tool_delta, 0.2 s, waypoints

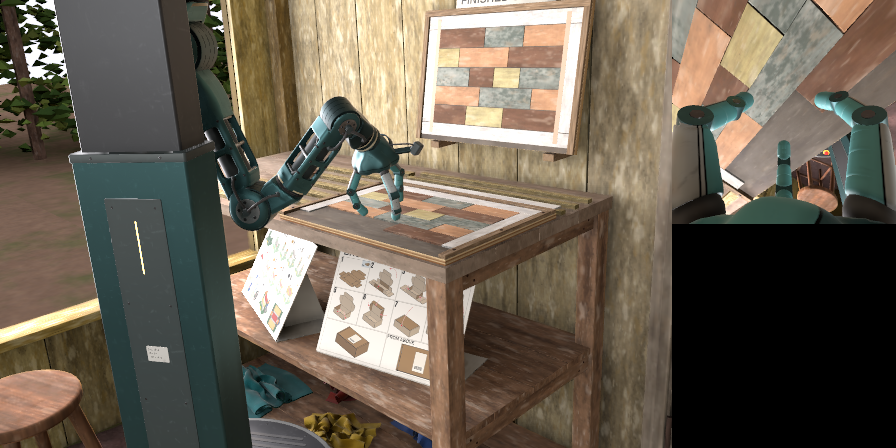R 77 399 1408, 16 97 15, -64 22 -73, 81, tips 0 -49 153, 43 25 153, -42 24 153. Base. Camera 452, -2 29 96, 100 8 0

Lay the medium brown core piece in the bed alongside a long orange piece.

R453471506498498491499t500500500i499500500m500500500 B500500500
